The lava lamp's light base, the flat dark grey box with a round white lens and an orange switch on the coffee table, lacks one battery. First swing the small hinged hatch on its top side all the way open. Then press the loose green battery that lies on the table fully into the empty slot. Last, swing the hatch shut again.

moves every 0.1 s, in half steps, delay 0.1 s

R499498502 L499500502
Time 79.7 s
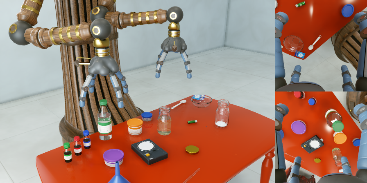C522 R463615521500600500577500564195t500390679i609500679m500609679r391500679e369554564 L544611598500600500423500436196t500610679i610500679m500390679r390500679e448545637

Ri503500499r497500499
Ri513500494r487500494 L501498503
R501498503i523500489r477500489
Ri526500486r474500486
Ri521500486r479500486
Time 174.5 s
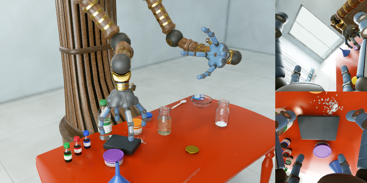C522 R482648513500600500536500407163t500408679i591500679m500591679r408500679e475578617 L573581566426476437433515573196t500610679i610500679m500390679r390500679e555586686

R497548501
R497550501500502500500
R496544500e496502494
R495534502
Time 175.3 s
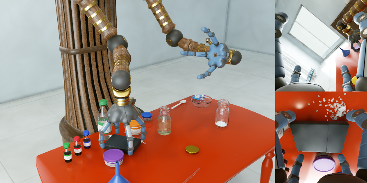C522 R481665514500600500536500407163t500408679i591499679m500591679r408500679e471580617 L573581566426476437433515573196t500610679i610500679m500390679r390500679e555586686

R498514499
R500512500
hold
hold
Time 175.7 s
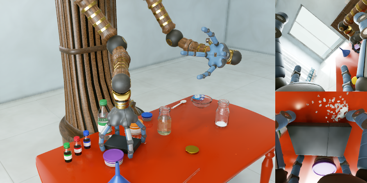C522 R481669514500600500536500407163t500408679i591499679m500591679r408500679e470581616 L573581566426476437433515573196t500610679i610500679m500390679r390500679e555586686

R497500501
R497500501
hold
Rt500506500i497501499m500496499r505500500
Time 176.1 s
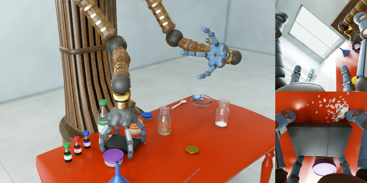C522 R481669514500600500536500407163t500408679i591499679m500591679r408500679e470581616 L573581566426476437433515573196t500610679i610500679m500390679r390500679e555586686

hold
Ri496500500m500495500r505500500
Ri495500500m500494500r505500500
Rt500501500i495500500m500494500r505500500
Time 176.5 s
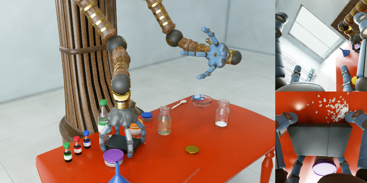C522 R481669514500600500536500407153t500414679i587500679m500587679r413500679e470581616 L573581566426476437433515573196t500610679i610500679m500390679r390500679e555586686

Rt500502500i495500500m500495500r505500500
Rt500503500i495500500m500494500r505500500
Rt500503500i495500500m500494500r505500500
Rt500503500i495500500m500494500r505500500
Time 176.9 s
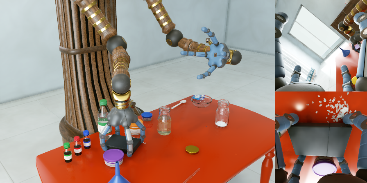C522 R481669514500600500536500407144t500416679i581500679m500580679r419500679e470581616 L573581566426476437433515573196t500610679i610500679m500390679r390500679e555586686

Rt500504500i500501500m501500500r505500500
Rt500500501i499500500m501499500r501500500
Rt500508500i487500500m501486500r512500500
Rt500516499i474500498m500473498r524500498
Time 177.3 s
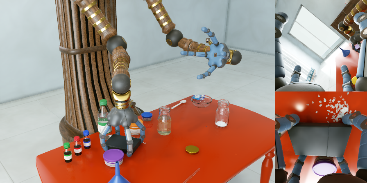C522 R481669514500600500536500407140t500418679i580499679m500578679r423500679e470581616 L573581566426476437433515573196t500610679i610500679m500390679r390500679e555586686

Rt500523498i465501496m500465495r533499496
Ri469505496m503469495r530497496
Ri472508497m507472496r528493496
Ri472509496m509474496r528491496
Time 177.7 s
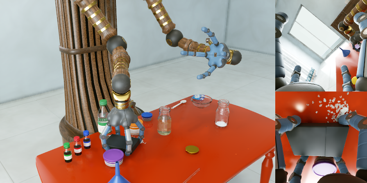C522 R481669514500600500536500407129t500422679i574495679m495571678r428505679e470581616 L573581566426476437433515573196t500610679i610500679m500390679r390500679e555586686

Ri472510496r528490496
Ri472511496m510473496r528489496
Rr528488496
Ri472512496m511473496r528487496
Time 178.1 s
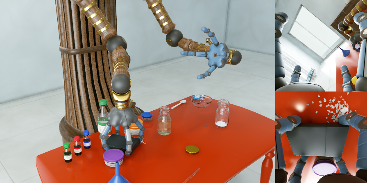C522 R481669514500600500536500407129t500422679i574495679m495571678r428504679e470581616 L573581566426476437433515573196t500610679i610500679m500390679r390500679e555586686

Ri472513496r528486496
R500492500m512474496r528485496
R500486500
R497484501i472514496m514473496r528484495
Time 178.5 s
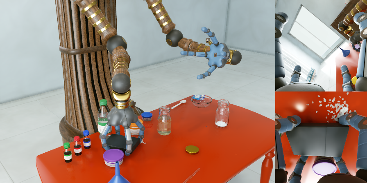C522 R481668514500600500536500407129t500422679i574495679m495571678r428504679e470581616 L573581566426476437433515573196t500610679i610500679m500390679r390500679e555586686

R497484501
R502478501i471516496m515474496r528482495
R504470500
R506464500i471517495m516474495r527480494
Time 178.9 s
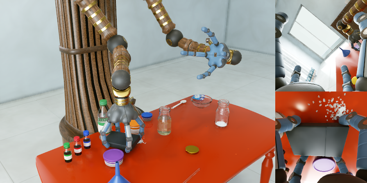C522 R482663514500600500536500407130t500422679i574496679m495571679r427504679e471580617 L573581566426476437433515573196t500610679i610500679m500390679r390500679e555586686

R506462500
R504464500
R502470501i471518495m518474495r527480495
R502482501
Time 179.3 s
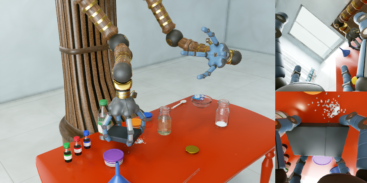C522 R483656514500600500536500407130t500422679i574496679m495571679r427503679e472579618 L573581566426476437433515573196t500610679i610500679m500390679r390500679e555586686

Ri471519495m519474495
hold
Ri471520495m520473495
R500494500
R503476497501500498500e517488490
